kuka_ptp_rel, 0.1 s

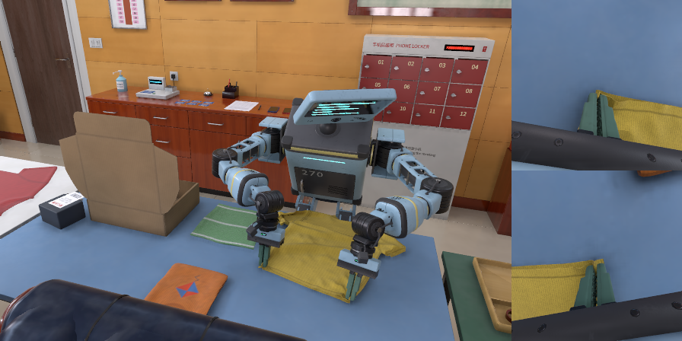R joints 127 21 -94 76 81 -80 62, 652 -108 776, 21 -1 -98, -9 -100 -1, 4. L joints 124 30 -92 76 75 -66 37, 712 177 777, 41 -9 -91, -21 -98 0, 3. Torso joints 256. Base. Camera 1572 163 1536, -87 -28 -41, -32 95 1

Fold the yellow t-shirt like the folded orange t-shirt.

R: PTP_REL {A1 0.40, A2 -0.15, A3 -0.08, A4 -0.07, A5 -0.51, A6 -0.22, A7 0.56}
R: GRIP(4.8)
L: PTP_REL {A1 0.19, A2 -0.13, A3 0.14, A4 -0.16, A5 -0.33, A6 0.07, A7 0.23}
L: GRIP(0.0)
